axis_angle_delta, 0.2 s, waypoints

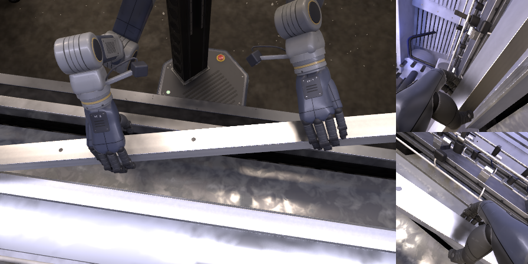R 439 -566 1240, 13 16 -98, 84 -55 2, 67, tips 15 6 124, 21 88 125, 4 88 125, -12 88 122, -27 90 109. L 671 -229 1298, 54 20 -82, -67 68 -28, 45, tips 16 -18 124, 22 -78 125, 4 -77 125, -11 -77 122, -27 -75 109. Camera 722 -597 1988, -28 22 -94, 60 80 1

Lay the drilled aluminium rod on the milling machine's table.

right position: 2.6 4.0 0.8; rotation: 0.51 -0.86 -0.10 7.7; gripper: 6.7; thumb: 0.0 0.0 0.0; index: 0.0 0.1 0.0; middle: 0.0 0.0 0.0; ring: 0.0 0.1 0.0; little: 0.0 0.0 0.0
left position: -0.2 -0.1 0.5; rotation: -0.15 -0.73 -0.67 0.7; gripper: 3.0; thumb: -0.1 -4.2 -1.6; index: -0.2 2.2 -0.5; middle: 0.0 1.4 -0.4; ring: 0.0 0.5 -0.1; little: 0.0 0.0 0.0
